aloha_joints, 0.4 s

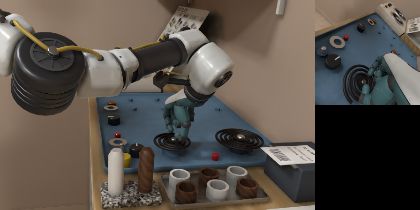R joints 16 53 79 85 -84 -67, 429 -470 46, 0 0 -100, 51 86 0, 11, tips 17 29 106, 18 66 108, 6 43 74, -10 40 66, -22 39 60. Torso joints 423. Base. Camera -191 -858 369, 77 55 -32, 60 -80 6
[0.278, 0.917, 1.381, 1.479, -1.468, -1.167, 0.11, 0.017, 0.029, 0.106, 0.018, 0.066, 0.108, 0.006, 0.043, 0.074, -0.010, 0.040, 0.066, -0.022, 0.039, 0.060, 0.423, 0.000, 0.000, 0.000]

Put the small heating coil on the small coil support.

[0.281, 0.894, 1.355, 1.458, -1.463, -1.191, 0.03, 0.017, 0.034, 0.106, 0.018, 0.061, 0.108, 0.006, 0.044, 0.074, -0.010, 0.040, 0.066, -0.021, 0.039, 0.060, 0.423, 0.000, 0.000, 0.000]
